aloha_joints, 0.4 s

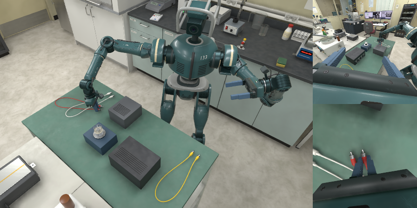R joints 53 99 -79 88 -74 66 -105, 291 -583 13, 0 14 -99, 100 0 0, 13. L joints 66 44 -18 95 -59 82 -46, 461 173 439, 12 -96 -23, -96 -6 -27, 110. Torso joints 391. Base. Camera 1221 -43 1085, -69 -10 -71, -16 99 1
[1.150, 0.772, -0.311, 1.652, -1.026, 1.428, -0.795, 1.00, 0.923, 1.721, -1.383, 1.534, -1.299, 1.155, -1.841, 0.11, 0.391, 0.000, 0.000, 0.000]

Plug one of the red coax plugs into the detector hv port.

[1.152, 0.771, -0.311, 1.651, -1.026, 1.429, -0.794, 1.00, 0.946, 1.675, -1.331, 1.485, -1.322, 1.175, -1.831, 0.00, 0.391, 0.000, 0.000, 0.001]
